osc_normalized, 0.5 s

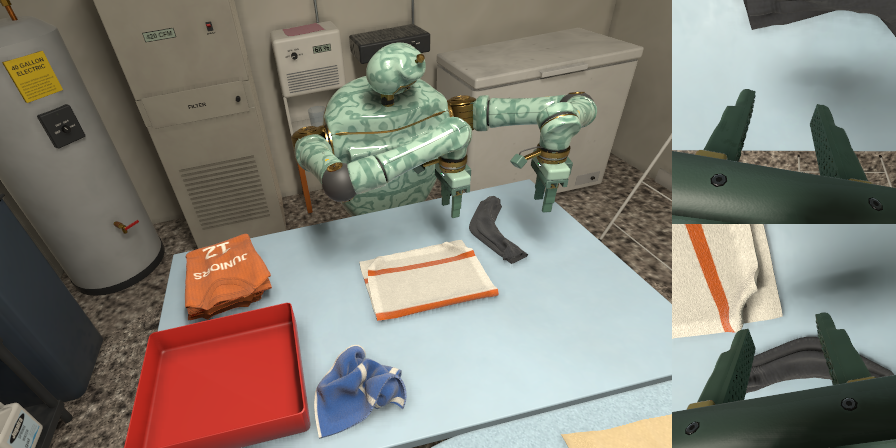R 441 73 921, 0 0 -100, -100 0 0, 51. L 529 279 941, 1 0 -100, -97 25 -1, 47. Base. Camera 1290 -337 1584, -80 9 -60, 21 97 -12

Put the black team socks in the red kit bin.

[-0.065, 0.473, -0.234, -0.002, 0.009, -0.272, 0.07, 0.059, 0.247, 0.060, -0.001, 0.002, 0.191, 0.10, 0.000, 0.000, 0.000]
